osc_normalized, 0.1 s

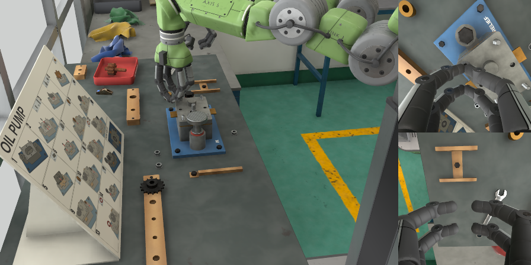R 444 -432 110, 0 0 -100, 100 1 0, 18, tips 18 -17 131, 18 17 130, -18 17 130, -18 -17 130. L 533 -149 94, 0 -1 -100, -76 65 -1, 0, tips 18 6 146, 18 -7 147, -18 -5 146, -18 5 146. Base. Camera 584 834 606, -10 -84 -54, -99 12 -2

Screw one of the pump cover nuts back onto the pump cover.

[0.000, 0.000, 0.000, 0.000, 0.000, 0.000, 0.71, 0.000, 0.000, 0.000, 0.000, 0.000, 0.000, 0.000, 0.000, 0.000, 0.000, 0.000, 0.000, 0.009, -0.021, -0.001, 0.002, -0.004, -0.342, 1.00, 0.000, 0.000, 0.000, 0.000, 0.000, 0.000, 0.000, 0.000, 0.000, 0.000, 0.000, 0.000, 0.000, 0.000, 0.000]
